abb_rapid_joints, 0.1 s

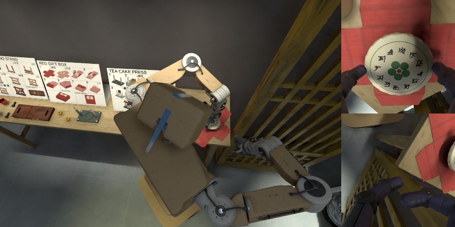R joints 102 31 -113 116 -49 -1 94, 361 -117 101, 6 36 -93, 18 91 36, 0, tips 0 0 146, 0 12 108. L joints 98 4 -116 90 -65 7 10, 379 98 51, 0 0 -100, 97 24 0, 94, tips 0 57 146, 0 -53 147. Torso joints 503. Base. Camera -91 -234 1148, 23 42 -88, 82 -56 -5
T_ROB_R: MoveAbsJ [101.9,30.7,-113.0,115.6,-49.2,-0.6,94.3], vmax, fine, tool0;
T_ROB_R: g_MoveTo 0.0;
T_ROB_R: Set_thumb [0.0,-0.2,146.2];
T_ROB_R: Set_index [0.0,11.6,108.2];
T_ROB_L: MoveAbsJ [98.1,3.6,-115.9,90.0,-64.7,6.7,10.2], vmax, fine, tool0;
T_ROB_L: g_MoveTo 93.5;
T_ROB_L: Set_thumb [0.0,56.8,146.4];
T_ROB_L: Set_index [0.0,-53.3,146.9];
Set_torso [502.8];
Set_base [0.0,0.0,0.0];

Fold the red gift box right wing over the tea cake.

T_ROB_R: MoveAbsJ [96.7,25.2,-112.1,109.6,-44.7,-3.5,92.9], vmax, fine, tool0;
T_ROB_R: Set_index [0.0,12.2,108.9];
T_ROB_L: MoveAbsJ [97.9,3.7,-116.0,90.1,-64.5,6.4,10.3], vmax, fine, tool0;
T_ROB_L: g_MoveTo 78.8;
T_ROB_L: Set_thumb [0.0,37.6,146.4];
T_ROB_L: Set_index [0.0,-24.7,144.8];
Set_torso [504.2];
Set_base [0.1,-0.2,0.0];
